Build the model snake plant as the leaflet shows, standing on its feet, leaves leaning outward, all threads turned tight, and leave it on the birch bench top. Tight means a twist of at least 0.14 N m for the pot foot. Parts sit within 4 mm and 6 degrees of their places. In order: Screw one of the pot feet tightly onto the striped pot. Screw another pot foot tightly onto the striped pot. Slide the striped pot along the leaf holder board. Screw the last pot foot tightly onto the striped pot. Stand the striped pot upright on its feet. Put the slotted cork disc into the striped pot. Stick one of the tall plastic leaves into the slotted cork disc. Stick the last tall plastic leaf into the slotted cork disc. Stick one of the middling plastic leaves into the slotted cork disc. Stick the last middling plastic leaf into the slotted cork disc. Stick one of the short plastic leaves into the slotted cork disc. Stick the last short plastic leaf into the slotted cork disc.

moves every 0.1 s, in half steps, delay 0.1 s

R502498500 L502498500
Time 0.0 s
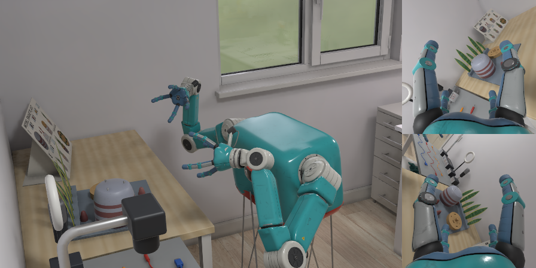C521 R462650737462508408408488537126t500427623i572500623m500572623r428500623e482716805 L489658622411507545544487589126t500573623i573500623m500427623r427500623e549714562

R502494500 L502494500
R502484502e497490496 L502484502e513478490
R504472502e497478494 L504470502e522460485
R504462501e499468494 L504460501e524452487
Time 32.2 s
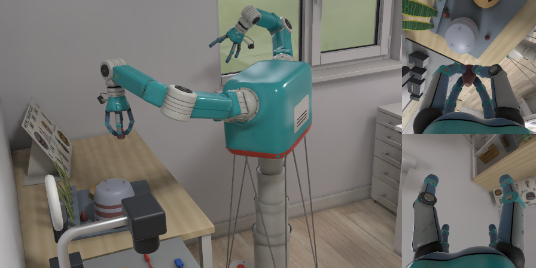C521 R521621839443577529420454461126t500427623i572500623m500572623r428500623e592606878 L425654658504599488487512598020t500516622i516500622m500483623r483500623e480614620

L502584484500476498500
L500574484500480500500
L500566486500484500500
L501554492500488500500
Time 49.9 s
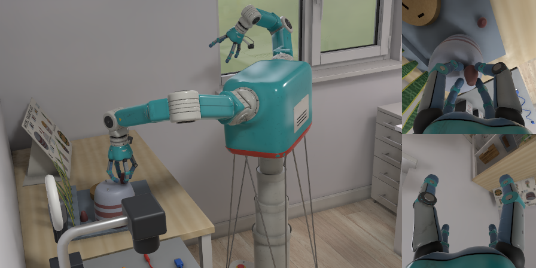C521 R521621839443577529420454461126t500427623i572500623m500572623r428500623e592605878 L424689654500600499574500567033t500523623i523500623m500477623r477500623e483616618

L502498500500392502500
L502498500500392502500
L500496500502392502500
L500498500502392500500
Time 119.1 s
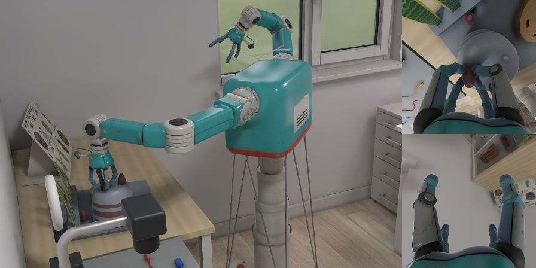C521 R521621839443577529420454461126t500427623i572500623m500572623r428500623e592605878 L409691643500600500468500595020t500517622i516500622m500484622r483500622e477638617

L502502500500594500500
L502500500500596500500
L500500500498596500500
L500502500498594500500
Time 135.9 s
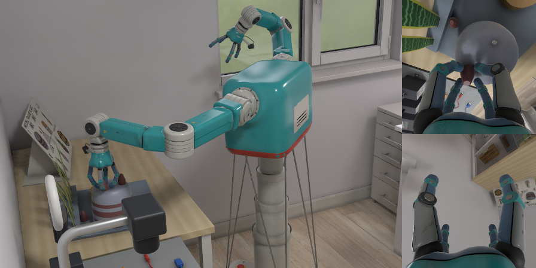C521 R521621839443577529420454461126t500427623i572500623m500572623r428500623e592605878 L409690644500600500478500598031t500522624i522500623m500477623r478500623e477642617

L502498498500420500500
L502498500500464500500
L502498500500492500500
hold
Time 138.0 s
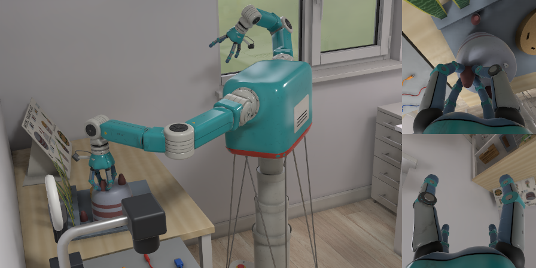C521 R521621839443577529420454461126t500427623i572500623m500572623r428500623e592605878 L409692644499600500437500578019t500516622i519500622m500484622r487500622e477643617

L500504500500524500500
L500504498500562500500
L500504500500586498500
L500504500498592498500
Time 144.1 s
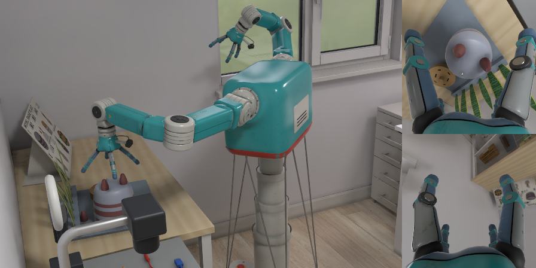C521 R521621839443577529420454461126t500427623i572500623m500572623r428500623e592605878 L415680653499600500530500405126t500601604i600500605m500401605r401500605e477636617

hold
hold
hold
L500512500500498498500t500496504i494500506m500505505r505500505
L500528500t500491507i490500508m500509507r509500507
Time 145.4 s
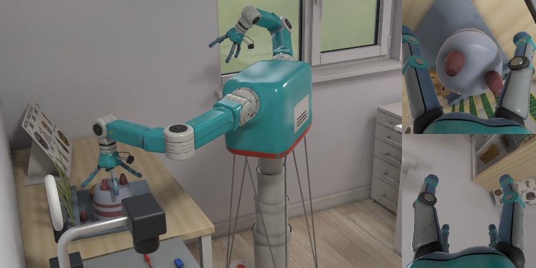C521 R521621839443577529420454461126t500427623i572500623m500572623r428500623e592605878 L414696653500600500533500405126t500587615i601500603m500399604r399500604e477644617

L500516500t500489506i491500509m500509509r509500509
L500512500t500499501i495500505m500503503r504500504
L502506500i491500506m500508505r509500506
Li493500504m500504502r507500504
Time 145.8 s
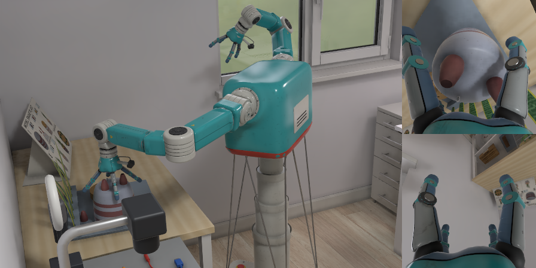C521 R521621839443577529420454461126t500427623i572500623m500572623r428500623e592605878 L414699653500600500532500405126t500583617i595500610m500405610r405500610e477645617

Li491500505m500506502r509500505
Li496500502m500508504r503500502
Lt500496502i495500503m500504502r505500503
Lt500493504i495500504m500505504r505500504
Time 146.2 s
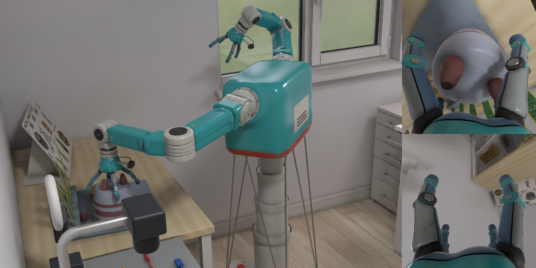C521 R521621839443577529420454461126t500427623i572500623m500572623r428500623e592605878 L414699653500600500532500405126t500584617i587500614m500414614r413500614e477645617

Lm500504503r506500504
Li496500503r505500504
Lt500498502i495500504m500504503r506500504
Lt500498501i494500503m500504502r506500503
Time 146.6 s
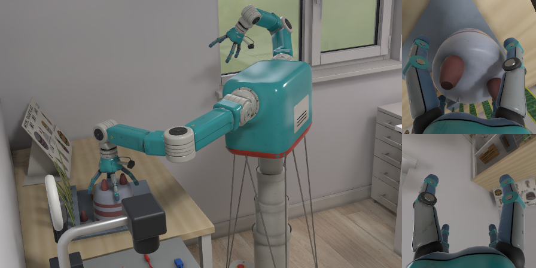C521 R521621839443577529420454461126t500427623i572500623m500572623r428500623e592605878 L414699653500600500532500405126t500578621i582500618m500417617r419500619e477645617

Lt500497502i494500504m500504503r507500504
Lt500497501i493500503m500504502r506500503
Li495500503m500503502
Lt500498501i494500502m500504502r505500501
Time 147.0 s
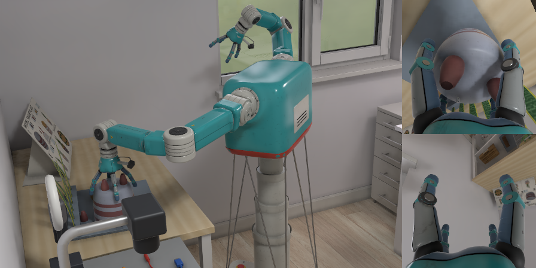C521 R521621839443577529420454461126t500427623i572500623m500572623r428500623e592605878 L414699653500600500532500405126t500574622i575500622m500422620r426500622e477645617

Lt500498501m500503502r504500501
Lt500498501i495500501m500503502r507500501
Lt500497500i495500500m500503502r501500500
Lt500497500i495500500m500504502
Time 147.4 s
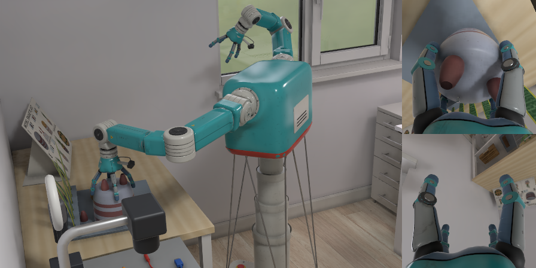C521 R521621839443577529420454461126t500427623i572500623m500572623r428500623e592605878 L414699653500600500532500405126t500571623i569500623m500425622r429500622e477645617

Lt500497500i501500500m500504501r500500501
Lt500495500i501500500m500504501r501500501
Lt500501500m500506500
Lt500501500m500505500
Lt500489503i483500504m500516504r517500504
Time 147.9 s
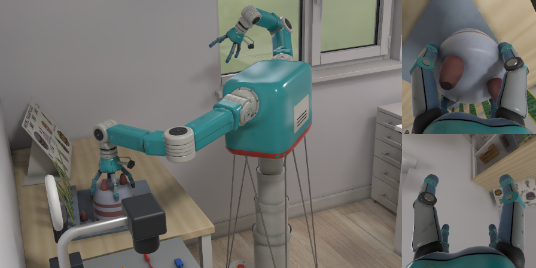C521 R521621839443577529420454461126t500427623i572500623m500572623r428500623e592605878 L414699653500600500532500405126t500570623i569500623m500430623r428500623e477645617

Lt500472503i460500502m500538504r541500504
L500498498t500458500i441500494m500559496r561500496
Lt500458500i440500493m500561495r562500495
hold
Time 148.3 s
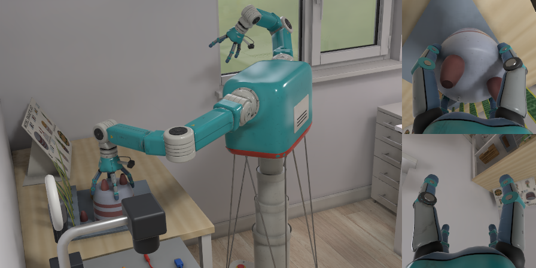C521 R521621839443577529420454461126t500427623i572500623m500572623r428500623e592605878 L414699653500600500532500405121t500567624i566500624m500433624r431500624e477645617

Lm500560494
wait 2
L504486501
L510474503
L527470512
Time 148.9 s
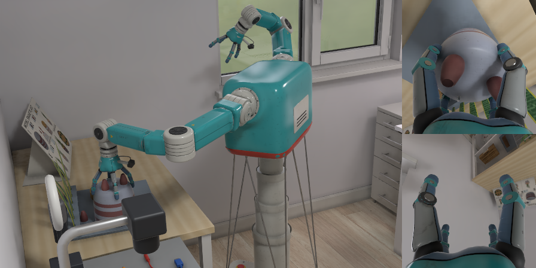C521 R520621839443577529420455461126t500427623i572500623m500572623r428500623e592606878 L415698654501600500532500405121t500567624i566500624m500433624r432500624e477644617

L544476520
L552478521
L550482521
L544488520
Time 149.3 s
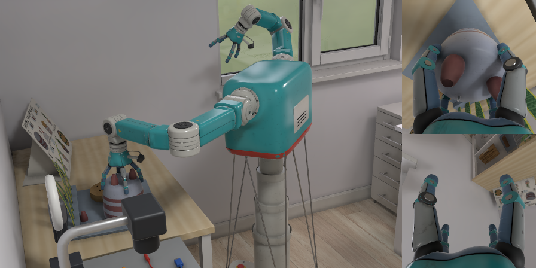C521 R521621839443577529420455461126t500427623i572500623m500572623r428500623e592605878 L425695658500600500533500405121t500567624i566500624m500433624r432500624e482639613

L538494517
L525500509
L513506506
L506502503
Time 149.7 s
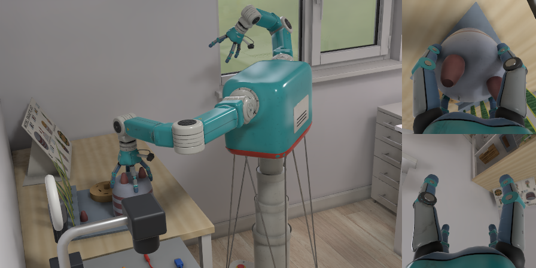C521 R521621839443577529420455461126t500427623i572500623m500572623r428500623e592605878 L431697660500600500533500406121t500567624i566500624m500433624r432500624e485638612

hold
Li441499492r561499494
Li441499492r561499494
Li441499492r561499494
L500496500i441499492r561499494
L502500500i441498492r561498494
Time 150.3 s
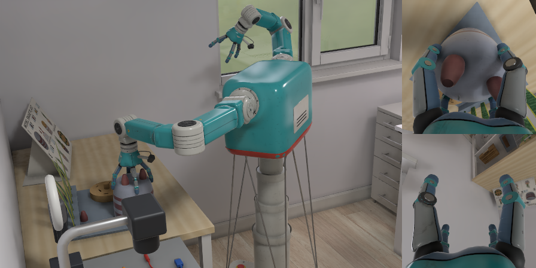C521 R521621839443577529420455461126t500427623i572500623m500572623r428500623e592605878 L431698660500600500533500405121t500567624i566500624m500433624r432500624e485638612

L502502500i441498492r561498494
L502502500i441498492r561498494
L502490500i441498492r561498494
Li441498492r561498494
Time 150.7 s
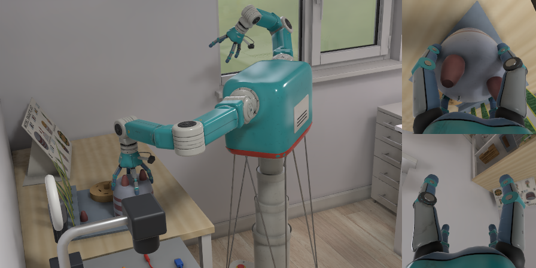C521 R521621839443577529420454461126t500427623i572500623m500572623r428500623e592605878 L431699660500600500533500405121t500567624i566500624m500433624r432500624e485639612

Li441498492r561498494
Li441498492r561498494
Li441498492r561498494
Li441498492r561498494
L500498500t500469502i454498499m500546500r547498501
Lt500489502i484499502m500515503r516499503
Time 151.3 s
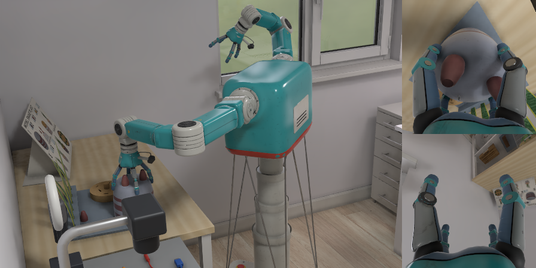C521 R521621839443577529420455461126t500427623i572500623m500572623r428500623e592605878 L431699660500600500533500405121t500567624i566500624m500433624r432500624e485639612

Lt500501500i501500500m500499500r499500500
Lt500502500i502500500m500498500r498500500
Lt500502500i502500501m500497500r497500500
Lt500503500i503500500m500496499r497500499
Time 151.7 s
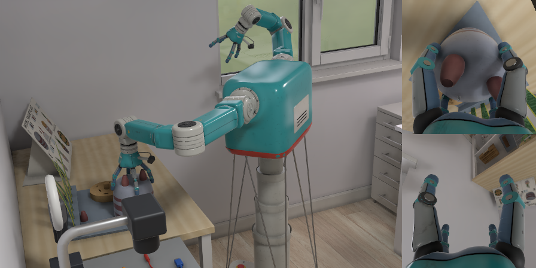C521 R521621839443577529420454461126t500427623i572500623m500572623r428500623e592605878 L431699660500600500533500405126t500570623i569500623m500430624r429500623e484639612

Lt500512495i511500495m500489495r489500494
Lt500514492i514500492m500487492r487500491
Lm500489494r490500494
Lm500494496
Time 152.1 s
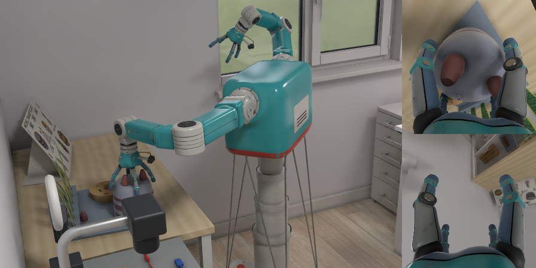C521 R521621839443577529420454461126t500427623i572500623m500572623r428500623e592605878 L431699660500600500533500405126t500583618i580500619m500420619r419500618e484639612

Lt500501499
hold
hold
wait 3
L502474500
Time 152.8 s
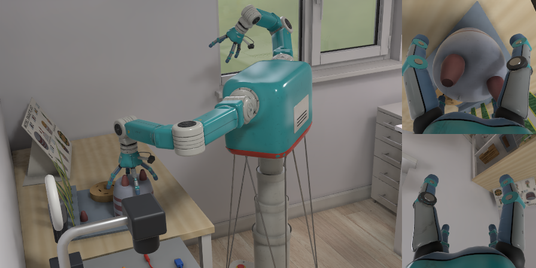C521 R521621839443577529420454461126t500427623i572500623m500572623r428500623e592605878 L431699660500600500533500405126t500585616i584500616m500416616r415500616e484639612

L502452500
L502436500
L502430500
L502434498
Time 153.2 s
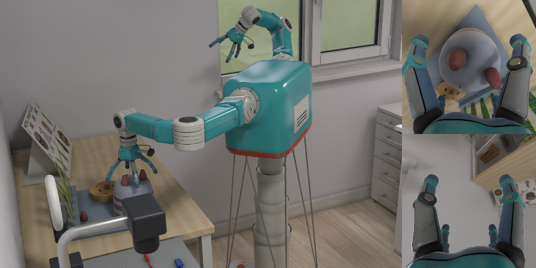C521 R521621839443577529420454461126t500427623i572500623m500572623r428500623e592605878 L431688660500600500533500405126t500585616i584500616m500416616r415500616e485633612

L500446498
L500468500
hold
hold
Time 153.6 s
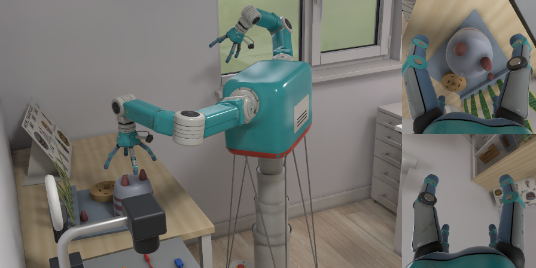C521 R521621839443577529420454461126t500427623i572500623m500572623r428500623e592605878 L431679660500600500533500405126t500585616i584500616m500416616r415500616e485630613

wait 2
Lt500498501i499500501m500501501r502500501
Lt500494504i495500504m500505504r506500504
Lt500491506i491500506m500509506r509500506
L502496498t500490506i490500506m500510506r510500506
Li492500504m500508504
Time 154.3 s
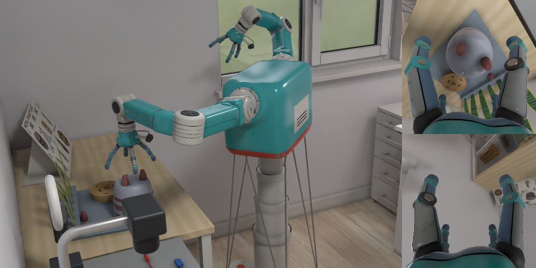C521 R521621839443577529420454461126t500427623i572500623m500572623r428500623e592605878 L431679660500600500533500405126t500578620i579500620m500421620r421500620e485631613

hold
L500498500
hold
L500494500500496500500t500496500i495500500m500505500r505500500
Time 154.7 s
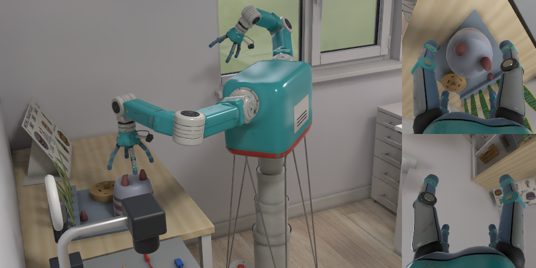C521 R521621839443577529420454461126t500427623i572500623m500572623r428500623e592605878 L431679660500600500533500405126t500573623i573500623m500427623r427500623e485631613

L492472497500482502500t500488500i487500500m500513500r513500500
L484446496499466504500i488500500m500512500r512500500
L476424495501452504500t500491500i488500500m500511500r511500500
L470414494501438506500t500494500i488500500m500512500r511500500
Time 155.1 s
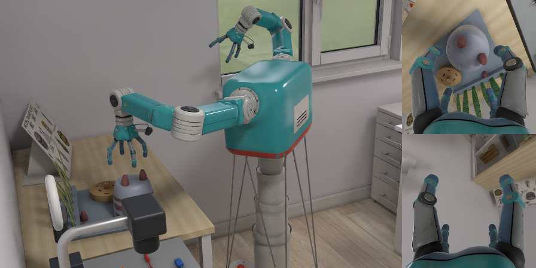C521 R521621839443577529420454461126t500427623i572500623m500572623r428500623e592605878 L427669659498600500554501416107t500560623i559500623m500440623r440500623e484625614

L465420493501424508500t500494500i488500500m500512500r512500500
L459436491503412510500t500495500i488500500m500512500r511500500
L455468490505408511500t500494500i488500500m500512500r511500500
L453504490507408511500t500493500i488500500m500512500r512500500e497436542
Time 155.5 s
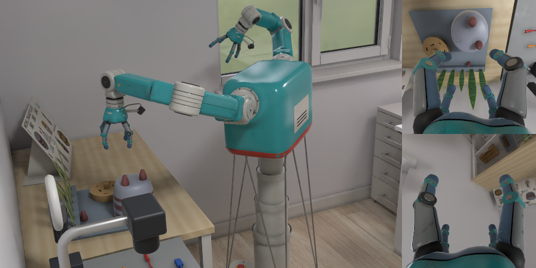C521 R521621839443577529420454461126t500427623i572500623m500572623r428500623e592605878 L418656658492600498593507464086t500553624i545500623m500455623r453500623e485605622

L453526490507406511500t500491500i488500500m500512500r512500500e487462537
L453538490509408511500t500491500i495500500m500505500r506500500e484474534
L455560492510410513500t500491500i495500500m500505500r505500500e477480537
L459582493512414514500t500489500r504500500e469490538
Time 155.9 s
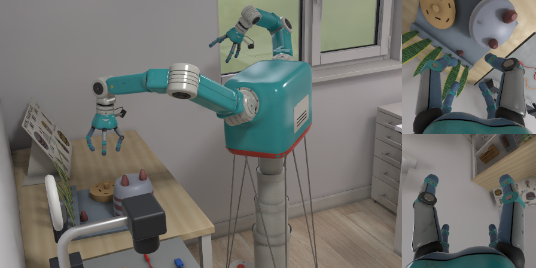C521 R521621839443577529420454461126t500427623i572500623m500572623r428500623e592605878 L408665655486599496593515533065t500542624i536500623m500464623r463500623e481598631

L465598493513428512500t500496499i492500498m500509498r509500498
L473602492511442509500t500486496i477500492m500523492r524500492
L479598493509452507500t500495499i495500499m500505499r505500499
L480588497507460507500t500499501i507500502m500493502r493500502
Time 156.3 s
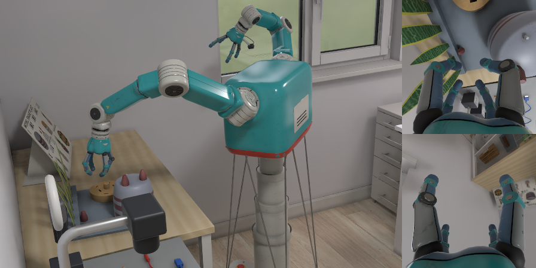C521 R521621839443577529420454461126t500427623i572500623m500572623r428500623e592605878 L401687654481598495566517573038t500530621i521500619m500479619r479500619e472600640

L484580498507466507500t500503502
L486570496505472505500r492500502
L488560496503482504500
L490550497502492502500
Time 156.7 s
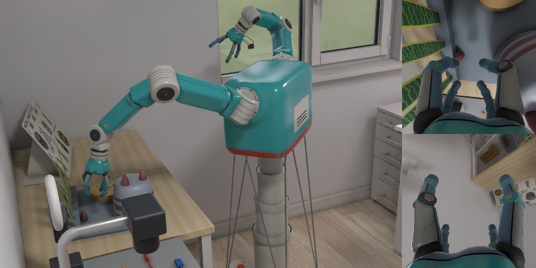C521 R521621839443577529420454461126t500427623i572500623m500572623r428500623e592605878 L397704653479598494548516586053t500533623i533500623m500467623r467500623e464606647

L494538497502498500500e477516537
L498528498e479502552
L498510500500500502500e487498535
Le496498512
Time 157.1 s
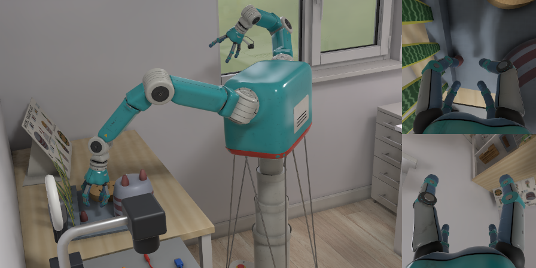C521 R521621840443577529420454461126t500427623i572500623m500572623r428500623e592606878 L396710653478597494547516587053t500533623i533500623m500467623r467500623e460608654

L502498496
hold
hold
hold
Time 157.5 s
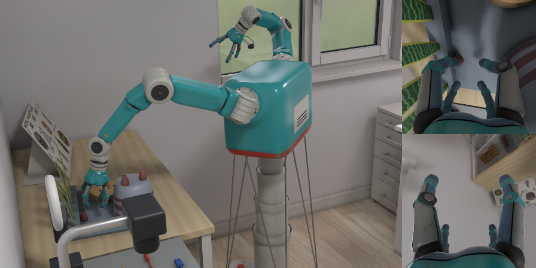C521 R521621839443577529420454461126t500427623i572500623m500572623r428500623e592606878 L396710653478597494547516587053t500533623i533500623m500467623r467500623e460608655

hold
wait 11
L501492496
L500482488500500502500
L499470480
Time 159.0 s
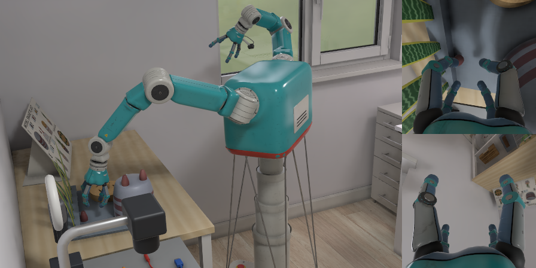C521 R521621839443577529420455461126t500427623i572500623m500572623r428500623e592606878 L396709652478597494547516587053t500533623i533500623m500467623r467500623e461607654

L499462474498498502500
L500456466498496502500e520484468
L501450460500496502500e528484457
L504448454499494504500e532484454
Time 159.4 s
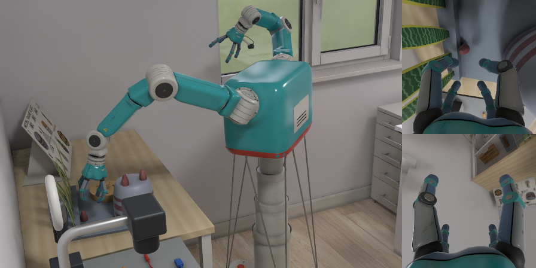C521 R521621839443577529420454461126t500427623i572500623m500572623r428500623e592605878 L395700645477597493545517588053t500533623i533500623m500467623r467500623e466604647

L508448451498494504500e534486452
L513450449500494502500e539492447
L517456446500494500500e542500443
L521466446500494500500e542510441
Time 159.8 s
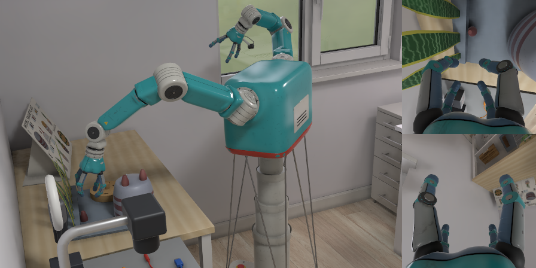C521 R521621839443577529420455461126t500427623i572500623m500572623r428500623e592605878 L398690633475597492541518590053t500533623i533500623m500467623r467500623e474602635

L524476453500492498500e540518443
L523486461502494498500e535530444
L522498469502496498500e531540448
L519510480502496496500e526550453
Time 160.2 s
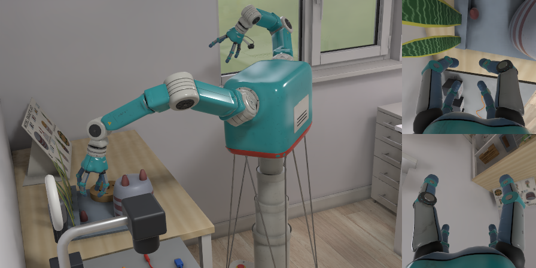C521 R521621839443577529420454461126t500427623i572500623m500572623r428500623e592605878 L403687625477597492537516591053t500533623i533500623m500467623r467500623e482608622

L515516492502498496500e517560462
L510522503502500496500e510562467
L504526515502500496500e501566476
L494526531502502498500e490572485
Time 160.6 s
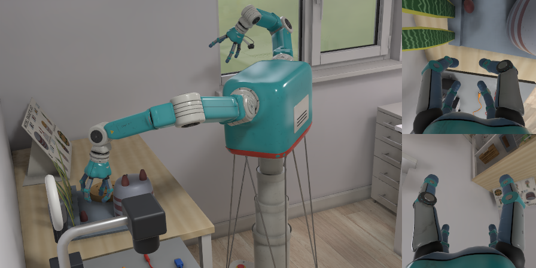C521 R521621839443577529420454461126t500427623i572500623m500572623r428500623e592606878 L405692626480598494537513592053t500533623i533500623m500467623r467500623e484622615

L491528539500504498500
L486522547500506498500
L483516552500506500500
L481512554498508502500e472556513
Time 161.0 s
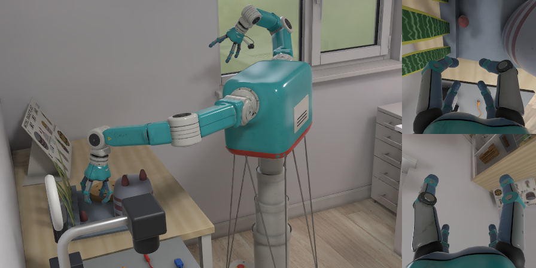C521 R521621839443577529420454461126t500427623i572500623m500572623r428500623e592606878 L402698636481598495541512591053t500533623i533500623m500467623r467500623e480635615

L481508554498508502500e474552517
L481504552498506502500e475542519
L484500546498504502500e477534519
L487496541500504502500
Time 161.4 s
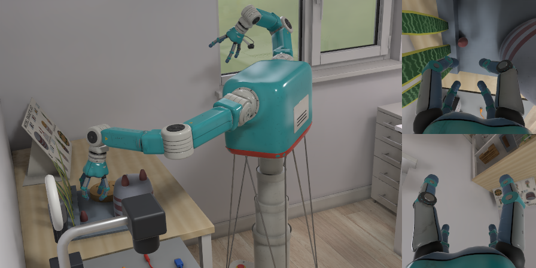C521 R521621839443577529420454461126t500427623i572500623m500572623r428500623e592605878 L398699647480598494545515588053t500533623i533500623m500467623r467500623e474645619

L490496533500504502500
L493496523
L496496512500502502500
hold
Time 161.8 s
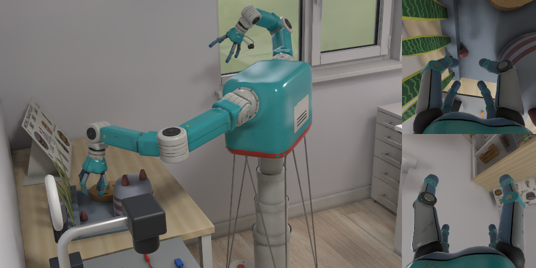C521 R521621839443577529420454461126t500427623i572500623m500572623r428500623e592605878 L396699653478597494547516587053t500533623i533500623m500467623r467500623e471647622

hold
hold
L500502500t500499500i499500500m500501500r501500500
L498520500t500496499i496500499m500504499r505500499
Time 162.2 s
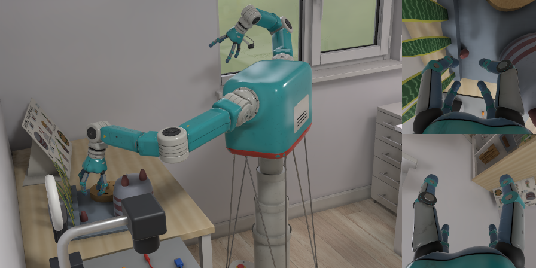C521 R521621839443577529420454461126t500427623i572500623m500572623r428500623e592605878 L396699653478597494547516587053t500533623i533500623m500467623r467500623e472647622

L494542501498500502500t500490497i487500496m500513496r514500496
L492556501t500496499i495500499m500505499r505500499
L490558503t500502501i502500501m500498501r497500501
L490554501
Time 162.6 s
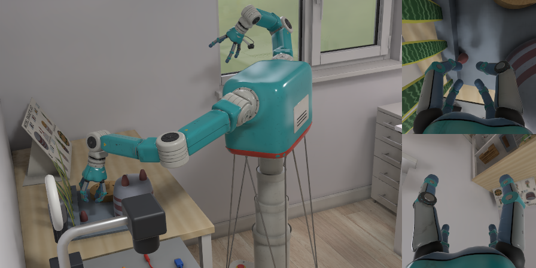C521 R521621839443577529420454461126t500427623i572500623m500572623r428500623e592605878 L394711653478597493547517587041t500528622i527500622m500473622r474500622e470654624

L490546499500500502500
L492538497
L494532497
L494524497
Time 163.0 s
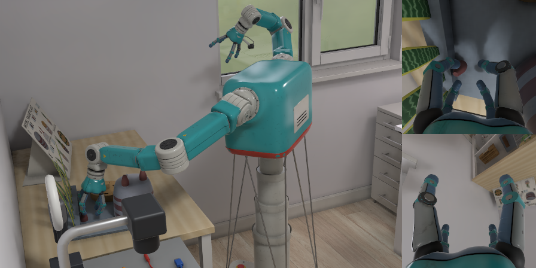C521 R521621839443577529420454461126t500427623i572500623m500572623r428500623e592605878 L392720653477597493547517587047t500530623i530500623m500470623r469500623e470659626

L494518497
L498510500
hold
hold
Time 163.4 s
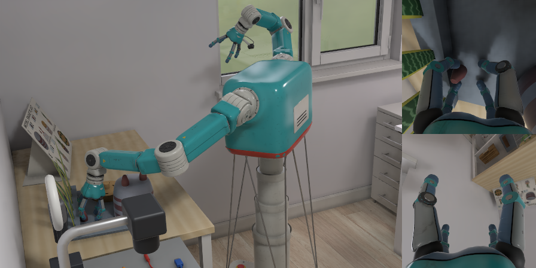C521 R521621839443577529420454461126t500427623i572500623m500572623r428500623e592605878 L391723653477597493547517587048t500530623i530500623m500470623r469500623e469661627

Lt500496500i496500500m500504500r504500500
Lt500495500r505500500
Lt500495500i496500500m500504500r505500500
Lt500496500i496500500m500504500r505500500
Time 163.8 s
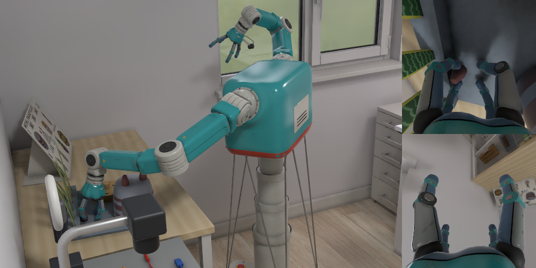C521 R521621839443577529420454461126t500427623i572500623m500572623r428500623e592605878 L391723653477597493547517587040t500526623i527500623m500473623r473500623e469661627

Lt500498499i498500499m500502499r503500499
Lt500495498i493500498m500508498r508500497
Lt500499500i499500500m500501500r502500500
Lt500496499i495500499m500505499r505500499
